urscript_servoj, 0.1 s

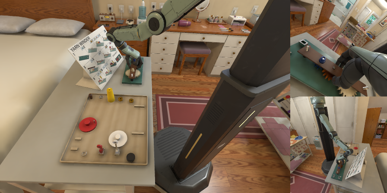R joints -30 37 35 -20 -104 149, 554 172 57, 1 -1 -100, -48 -88 1, 40, tips 19 26 148, 30 86 150, 8 86 150, -13 52 67. Torso joints 759. Base. Camera -282 526 630, 62 -35 -70, -45 -89 5
servoj([-0.5160, 0.6524, 0.6141, -0.3470, -1.8211, 2.5993])
rq_move(166)
set_thumb([0.019, 0.026, 0.148])
set_index([0.030, 0.086, 0.150])
set_middle([0.008, 0.086, 0.150])
set_ring([-0.013, 0.052, 0.067])
set_torso([0.759])
set_base([0.000, 0.000, 0.0000])

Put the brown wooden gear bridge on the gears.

servoj([-0.5160, 0.6530, 0.6131, -0.3471, -1.8206, 2.5995])
rq_move(139)
set_thumb([0.019, 0.020, 0.149])
set_index([0.030, 0.092, 0.150])
set_middle([0.008, 0.092, 0.150])
set_ring([-0.013, 0.049, 0.075])
set_base([0.000, 0.000, -0.0002])
